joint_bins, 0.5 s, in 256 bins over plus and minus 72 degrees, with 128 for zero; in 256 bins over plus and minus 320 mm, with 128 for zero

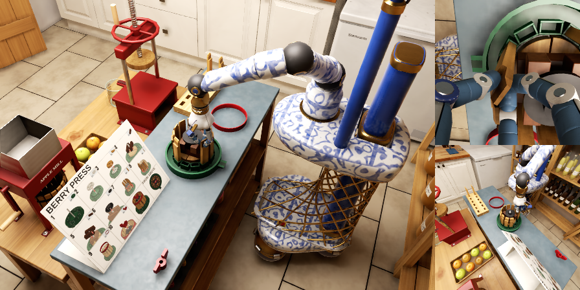R joints -79 49 -54 94 48 64 37, 406 354 155, -7 4 -100, 89 -45 -8, 6, tips 0 -16 147, 7 5 146, -7 5 146. Torso joints 579. Base. Camera -34 1184 1164, 28 -61 -74, -90 -43 1

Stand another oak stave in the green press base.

128 130 127 128 131 128 126 39 128 125 128 132 131 128 124 131 128 128 128 128 128
